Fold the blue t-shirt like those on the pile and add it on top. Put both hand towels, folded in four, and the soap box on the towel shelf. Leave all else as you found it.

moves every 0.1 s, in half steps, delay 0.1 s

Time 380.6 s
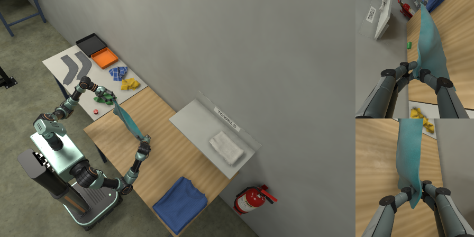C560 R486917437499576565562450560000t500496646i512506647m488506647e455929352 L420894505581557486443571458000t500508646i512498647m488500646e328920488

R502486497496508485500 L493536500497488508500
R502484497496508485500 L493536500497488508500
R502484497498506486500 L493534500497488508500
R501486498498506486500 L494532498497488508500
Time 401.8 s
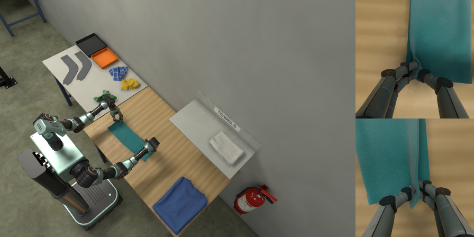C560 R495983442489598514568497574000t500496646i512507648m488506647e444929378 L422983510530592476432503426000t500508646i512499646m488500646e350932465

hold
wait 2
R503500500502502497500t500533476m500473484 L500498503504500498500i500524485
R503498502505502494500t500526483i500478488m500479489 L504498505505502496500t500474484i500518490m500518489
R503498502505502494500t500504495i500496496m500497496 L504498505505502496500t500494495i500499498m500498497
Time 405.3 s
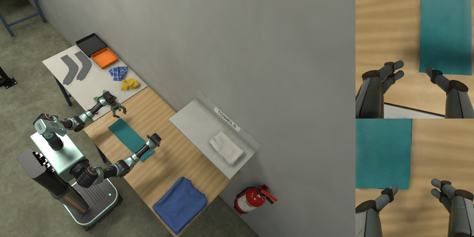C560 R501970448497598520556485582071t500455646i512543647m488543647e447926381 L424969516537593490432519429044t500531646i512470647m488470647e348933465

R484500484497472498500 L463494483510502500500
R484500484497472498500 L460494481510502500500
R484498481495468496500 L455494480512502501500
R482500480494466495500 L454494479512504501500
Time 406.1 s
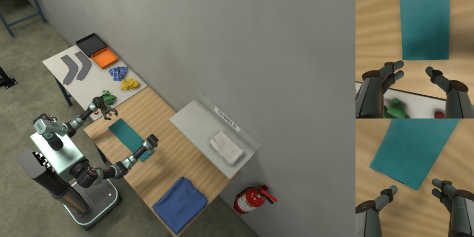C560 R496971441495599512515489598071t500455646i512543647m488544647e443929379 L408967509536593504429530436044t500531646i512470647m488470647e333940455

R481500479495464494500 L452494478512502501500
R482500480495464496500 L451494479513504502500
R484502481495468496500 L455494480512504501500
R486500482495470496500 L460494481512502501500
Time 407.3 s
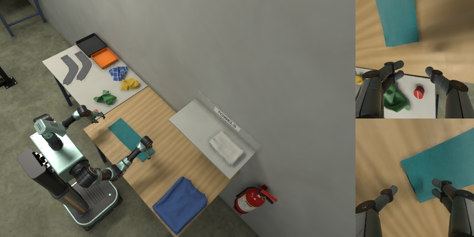C560 R487972431499600501453499588071t500455646i512543647m488544647e434935376 L384964499535591524426542448044t500531646i512470647m488470647e302940443

hold
hold
L500498500 B500500501
B498501510
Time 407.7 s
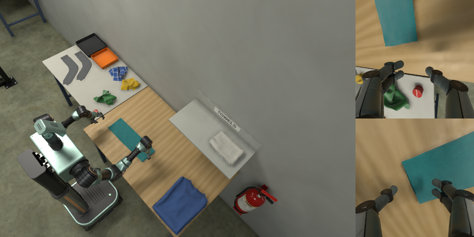C560 R487972431499600501452499588071t500455646i512543647m488544647e434935376 L383964498534591524426542448044t500531646i512470647m488470647e301940443

B495503525
B492506543
R494496498501498498500 B490507557
B488508566
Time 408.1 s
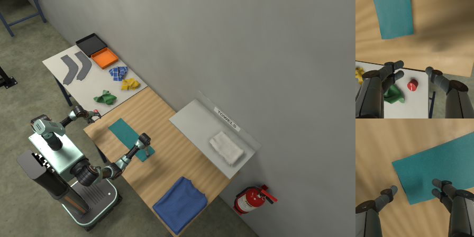C560 R479972441499600501445499583071t500455646i512543647m488544647e430935383 L370964500532591527431542442044t500531646i512470647m488470647e291940436

B487508567
B488508562
B490507554
B493505539
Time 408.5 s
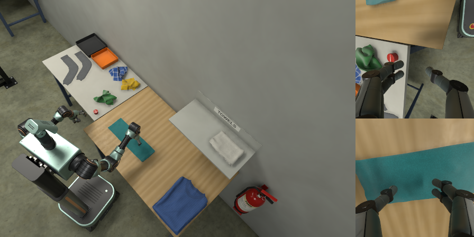C560 R460972460499600501431499572071t500455646i512543647m488544647e423935393 L343964499527591532442542431044t500531646i512470647m488470647e278940425

R503500500 B497502521
hold
hold
hold
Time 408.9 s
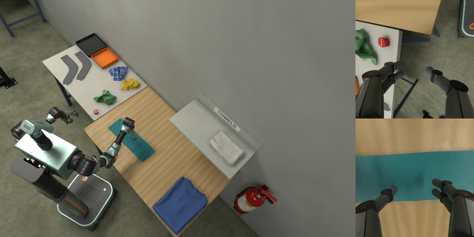C560 R451972468499600501426499567071t500455646i512543647m488544647e419935398 L331964498525591534447542426044t500531646i512470647m488470647e272940419

hold
hold
hold
hold
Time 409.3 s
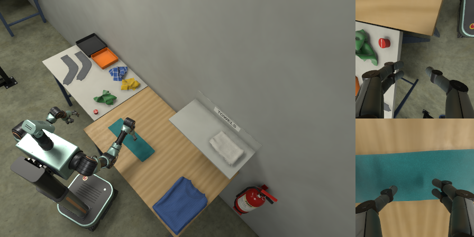C560 R452972468499600501426499567071t500455646i512543647m488544647e420935398 L332964498525591534447542427044t500531646i512470647m488470647e272940419

hold
hold
hold
R498516499
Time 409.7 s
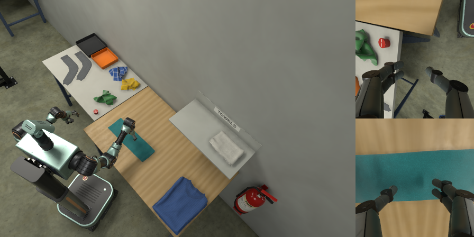C560 R452972468499600501426499567071t500455646i512543647m488544647e419935398 L332964498525591534447542427044t500531646i512470647m488470647e272940419

R497536498
R497546498
R498542499
R500528497
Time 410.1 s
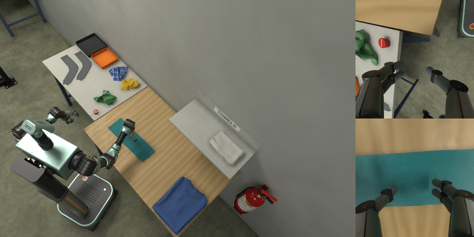C560 R452978468499600501426499567071t500455646i512543647m488544647e419936397 L332964498525591534447542427044t500531646i512470647m488470647e272940419

hold
hold
hold
R498498499
hold
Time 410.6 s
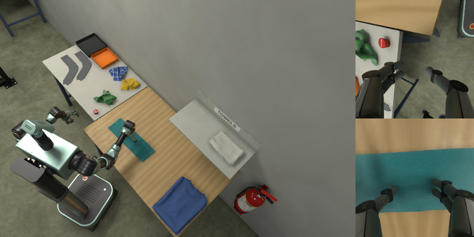C560 R452982468499600501426499567071t500455646i512543647m488544647e419936396 L332964498525591534447542427044t500531646i512470647m488470647e272940419

R498502499
R500506497
R500508497
R501508498
R501508498
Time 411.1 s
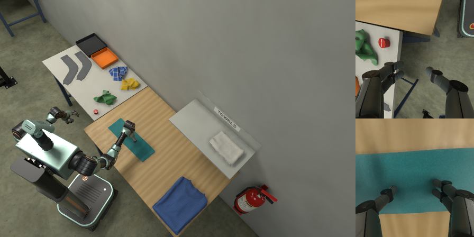C560 R452983468499600501426499567072t500455646i512543647m488544647e418936396 L332964498525591534447542427044t500531646i512470647m488470647e272940419

R500508497
R501498498
hold
hold
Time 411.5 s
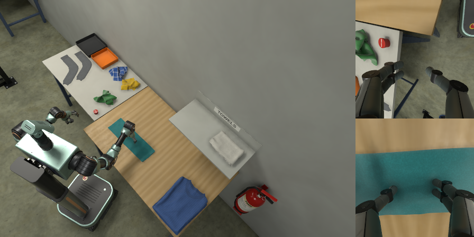C560 R452983468499600501426499567072t500455646i512544647m488544647e418936396 L331964498525591534447542427044t500531646i512470647m488470647e272940419

R500500497i500501500
hold
hold
Rt500500499m500500499
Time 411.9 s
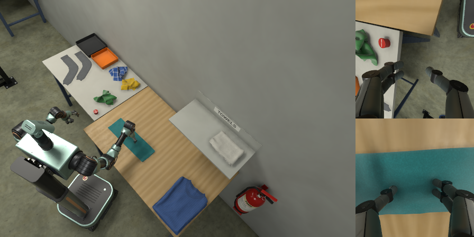C560 R452983468499600501426499567072t500455646i512544647m488544647e418936396 L332964498525591534447542427044t500531646i512470647m488470647e273940419

R498502499
Rt500502500i500498500m500497500
R500502497t500512500i500491500m500491500
Rt500524497i500482498m500482499
Rt500528494i500478497m500479497
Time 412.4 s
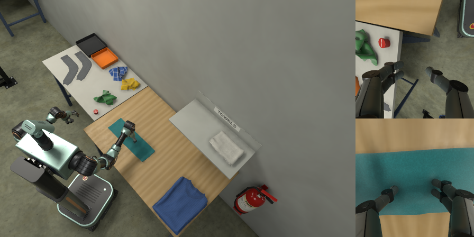C560 R452984468499600501426499567063t500460645i512540647m488540646e418936396 L331964498525591534447542427044t500531646i512470647m488470647e272940419

R501504498t500519495
Rt500508499i500490499m500490499
Rt500501502
Rt500498503i500498501m500498501
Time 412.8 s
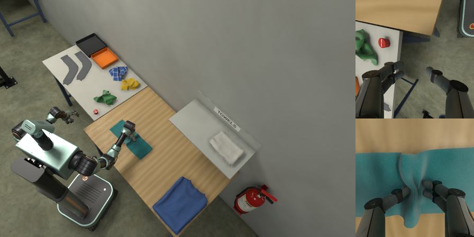C560 R452984468499600501426499567024t500482641i512522644m488523644e418936396 L331964498525591534447542427044t500531646i512470647m488470647e272940419

R500502497m500499501
Rt500497502i500500501
Rm500500501
Rt500493502i500505502m500504502
Rt500486502i500512502m500511502
Rt500481501i500517501m500516501
Rt500483501i500516501m500516501
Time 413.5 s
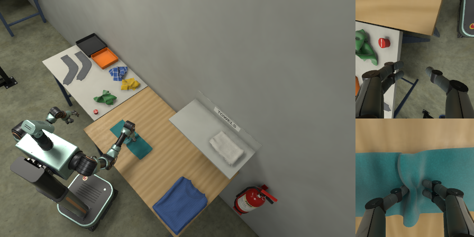C560 R452984468499600501426499567031t500476645i512524646m488524646e418936396 L331964498525591534447542427044t500531646i512470647m488470647e273940419

Rt500486500i500514500m500514500
Rt500490500i500511500m500511500
Rt500492500i500509500
Rt500497500i500503500m500503500
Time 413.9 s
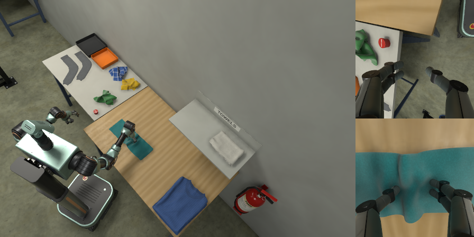C560 R452984468499600501426499567063t500459645i512539646m488539646e418936396 L331964498525591534447542427044t500531646i512470647m488470647e273940419

R500502497t500514499i500489499m500489499
Rt500528495i500478497m500478497
Rt500538489i500469494m500470494
Rt500531489i500473494m500473494
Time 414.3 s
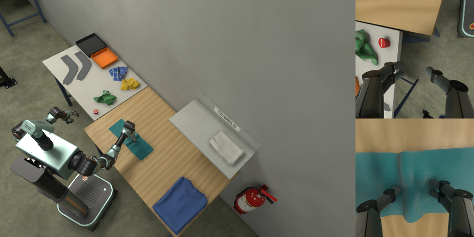C560 R452984468499600501426499567048t500468644i512533645m488534645e418936396 L331964498525591534447542427044t500531646i512470647m488470647e273940419

R501502498t500517494i500482496m500482496
Rt500505501i500492500m500490499
R501500498t500500503i500497501m500495501
R501502498t500497504i500500502m500498502
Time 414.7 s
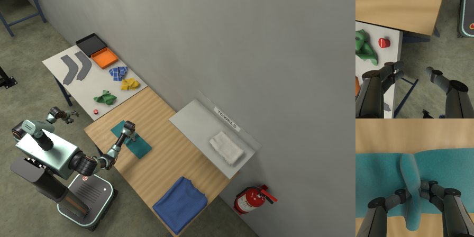C560 R452984468499600501426499567009t500489639i512514643m488516643e418936396 L331964498525591534447542427044t500531646i512470647m488470647e272940419

R501504498t500497503m500499501
Rt500497502i500501501
Rt500494502i500504501m500503501
R500504497t500487503i500511502m500510502
Rt500483503i500516502m500514502
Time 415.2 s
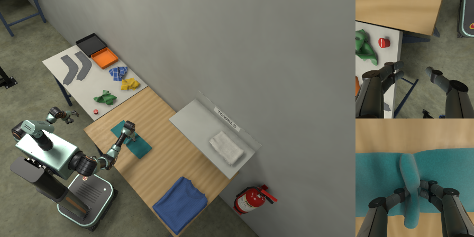C560 R452984468499600501426499567014t500485643i512515645m488517645e418936396 L331964498525591534447542427044t500531646i512470647m488470647e273940419

R500504497t500484502i500515502m500514501
Rt500487501i500514501m500513501
R500504497t500490501i500511501m500511501
R500502497t500492501i500509501m500509501
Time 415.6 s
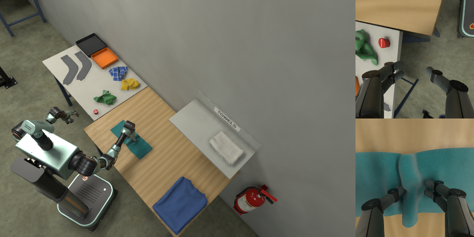C560 R452984468499600501426499567042t500469645i512528646m488529646e418936396 L331964498525591534447542427044t500531646i512470647m488470647e273940419

Rt500500501i500501501m500501501
Rt500513498i500491499m500490499
Rt500527492i500479495m500479495
Rt500536485i500471491m500471491
